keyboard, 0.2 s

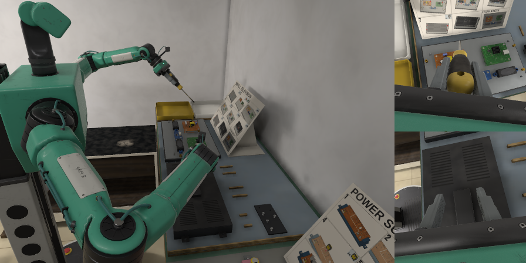R 4 557 795, -11 70 71, 99 0 16, 52. L -111 383 1363, 70 70 -12, -19 1 -98, 33. Base. Camera 684, 1 45 89, 100 -3 0

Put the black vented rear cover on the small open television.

R> d1 f13 s6 L> x33
